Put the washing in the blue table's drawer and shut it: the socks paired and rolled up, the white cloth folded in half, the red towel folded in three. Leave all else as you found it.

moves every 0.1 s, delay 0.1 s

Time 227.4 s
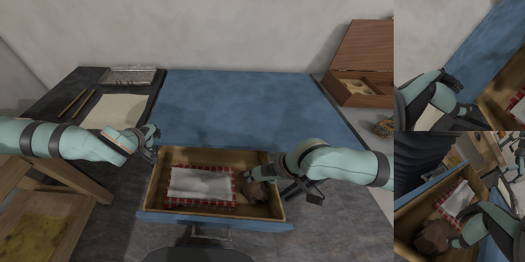C550 R551621294522597510404520517042t513512604i518567605m503567605e626557255 L463606324503599517484517403035t513484604i518437605m503436605e388544281 E502538

R500497482498498509500t500503500i500496500m500496500
R500497478497497512500t500507500i500496500m500498500
R500497475497496513500t500502500i500498500m500499500
R500497474497496514500t500504500i500496500m500495500
R500498474496497514500t500503500i500496500
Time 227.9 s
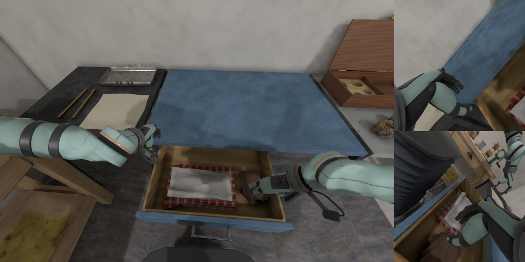C550 R550620281499600506401498511034t513516604i518562605m503564605e632552243 L463606324503599517484517403035t513484604i518437605m503436605e388544281 E502538

R500499475496497514500i500496500
R499501475498497514500t500503500i500496500m500495500
R499503475500498514500t500503500i500496500m500495500
R500506474500498515500t500508500i500496500
R500508474501499515500t500503500i500496500m500495500 L500498499
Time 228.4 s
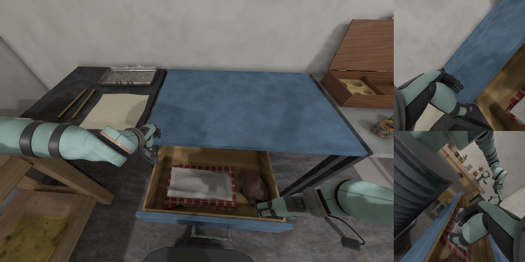C550 R549622267472596502404472507022t513521604i518556605m503556605e634549231 L463606324503599517484517403035t513484604i518437605m503436605e388544281 E502538

R499509475501500515500t500507500i500496500m500495500
R499510475501500515500t500503500i500496500m500495500e502525469
R500519480502500512500t500503500i500496500m500495500e499537466
R500533487501500506500t500503500i500495500m500495500e494548471
R500538498500500502500t500504500i500495500m500495500e491547484
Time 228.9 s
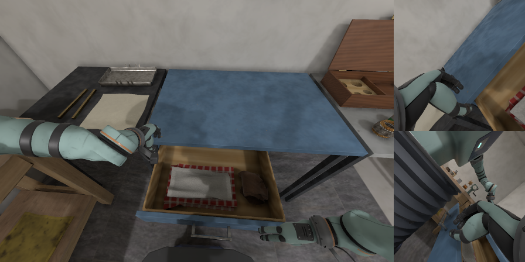C550 R548633257450587504414450507010t513527604i518550605m503549605e634566215 L463606324503599517484517403035t513484604i518437605m503436605e388544281 E502538

R501531511i500495500m500495500 Le501498501
R501519523t500504500i500495500m500495500
R502508530t500504500i500495500m500496500
R502503534501502499500t499504500i500496500
R501502536501506499500t499504500
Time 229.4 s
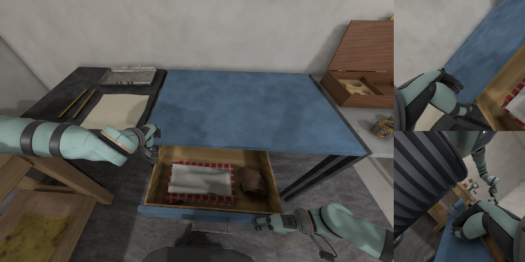C550 R549643268450586504414449506000t513532604i518544606m504545606e631578219 L463606325503598517484517403035t513484604i518437605m503436605e388543282 E502538

R501501535503510498500t500504500m500499499e494514505
R500501533505515497500t501509497i499492497m500496498e495512499
R499500532505518497500t502519492i499486494m500492497
R499499532506518498500t503521490i498484493m500491497
R499499532506518498500t502512495i500490496m500495498
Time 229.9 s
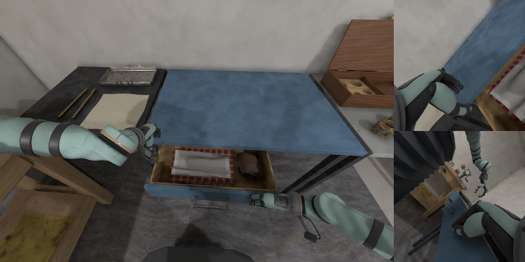C550 R549643285455587522416451522000t511536604i515542605m504541605e628585221 L463606325503598517484517403035t513484604i518437605m503436605e388543282 E502538

R499500532506518497500t502503499i503496499m499499500
R499500532506518498500t501501499i501499500m499501500
R499499532506518498500
R498499532507518497500e500493532
R498499532507518498500e497495533
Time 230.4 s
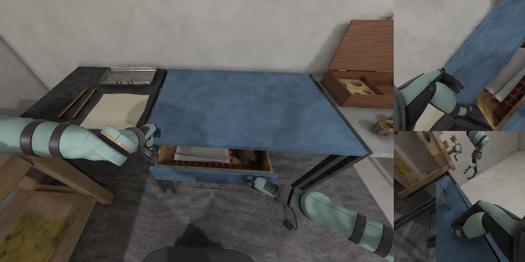C550 R548644303470584545425450543000t512534604i519542605m504538604e626587227 L463606325502598517484517403035t513484604i518437605m503436605e388543282 E502538

R499499531506518498500e493501528
R499498530506518498500
R499498527505515498500
R500498523504510498500
R501498520502505499500
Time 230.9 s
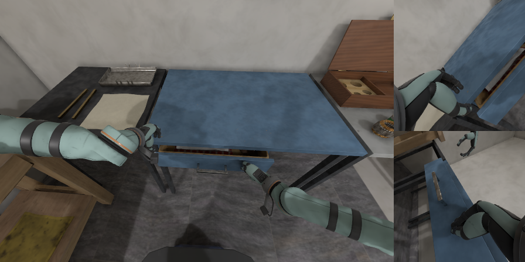C550 R548644318489579560438447558000t513533604i519541605m504536602e622589239 L463606324502599517484517403035t513484604i518437605m503436605e388543282 E502538

R501498519
R501498518i499498499
R502498518
R502498516
R501498514
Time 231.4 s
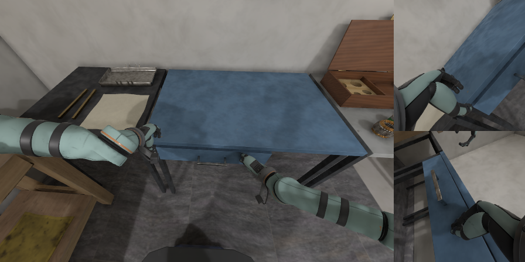C550 R548644327490579561439447559000t513533604i518540605m504536602e619591245 L463606324502598517484517403035t513484604i518437605m503436605e388543282 E502538

R501498510
Rt500505498
Ri500501500
hold
Rt499505498
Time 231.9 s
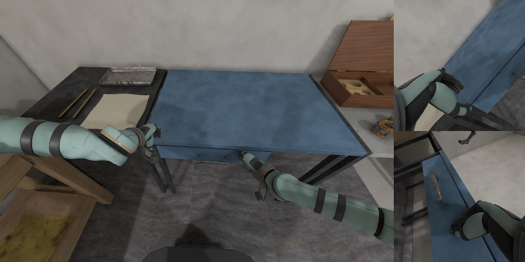C550 R548644329490578561439447559000t513531604i518539604m504532600e619591247 L463606325503598517484517403035t513484604i518437605m503436605e389543282 E502538

Rm499509505
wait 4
R503498500m498510505
R503497494t499504499i501503501m498511505
R503495487t499499499i501508501m498514504
R502493480t500497500i501509502m499511503
R501493476t500491500i501513501m500512501e507497486
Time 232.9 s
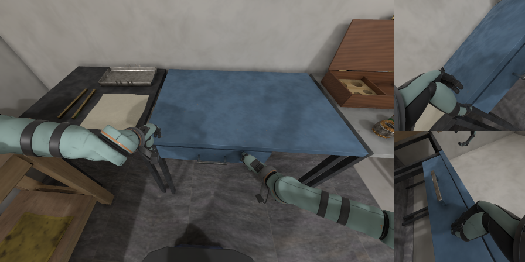C550 R549643324491579561439447559000t512532603i518542605m502544605e621589243 L463606324502599517484517403035t513484604i518437605m503436605e388543281 E502538

R500493476t500496501i500508501m500504501e506498485
R500494477t500493500i500511500m500508500
R500494478t500498500i500504499m500503500
R501495478t501494500i500507499m501507500
R501495478t501498500i500502499m501502500
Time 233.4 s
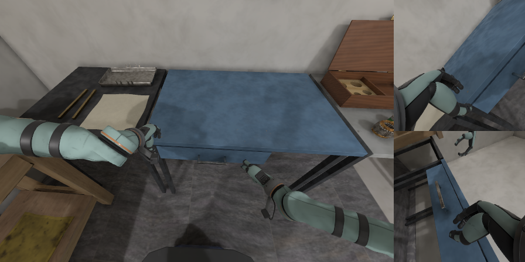C550 R549641313491579561439447559016t512525604i518554606m502553605e624587237 L463607324503599517484517403035t513484604i518437605m503436605e388543281 E502538

R500495481t500495501i500505500m501505500
R499496486
R500497492t500498501i499502500
hold
hold
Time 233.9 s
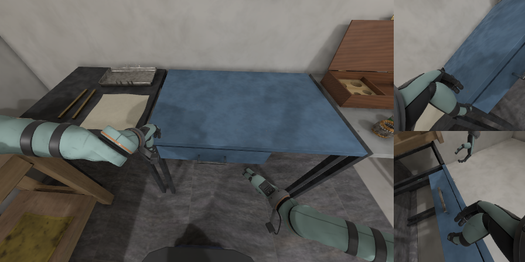C550 R549639305491579561439447559027t512519605i518559606m504559605e626585232 L463606324503599517484517403035t513484604i518437605m503436605e388543281 E502538

hold
hold
hold
hold
hold
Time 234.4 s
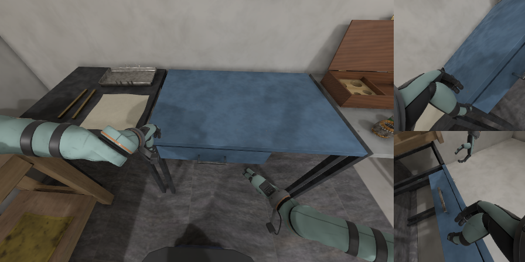C550 R549639305491579561439447559026t512520605i517558606m504559605e626585232 L463606324503599517484517403035t513484604i518437605m503436605e388543281 E502538

hold
hold
hold
hold
hold
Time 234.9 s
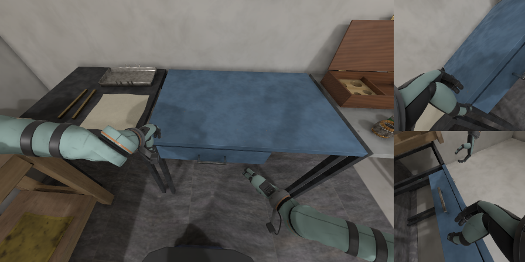C550 R549639305491579561439447559026t512520605i517558606m504559605e626585232 L463606324503599517484517403035t513484604i518437605m503436605e388543281 E502538

done
